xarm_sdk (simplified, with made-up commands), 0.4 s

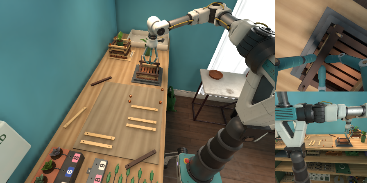R 448 -552 78, 1 -5 -100, 7 100 -5, 17, tips 0 -17 199, 11 8 198, -11 8 197. Base. Camera 461 407 721, 5 -70 -71, -99 -10 3
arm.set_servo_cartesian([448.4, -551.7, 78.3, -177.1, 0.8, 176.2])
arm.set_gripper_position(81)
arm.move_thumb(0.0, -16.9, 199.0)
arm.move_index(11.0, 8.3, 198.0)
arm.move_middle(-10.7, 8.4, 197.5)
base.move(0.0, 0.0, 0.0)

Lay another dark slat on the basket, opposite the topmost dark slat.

arm.set_servo_cartesian([449.2, -552.0, 69.9, -177.1, 1.0, 176.2])
arm.set_gripper_position(9)
arm.move_thumb(0.0, -11.6, 197.4)
arm.move_index(8.3, 4.6, 196.8)
arm.move_middle(-8.8, 5.3, 196.4)
base.move(0.0, 0.1, 0.0)
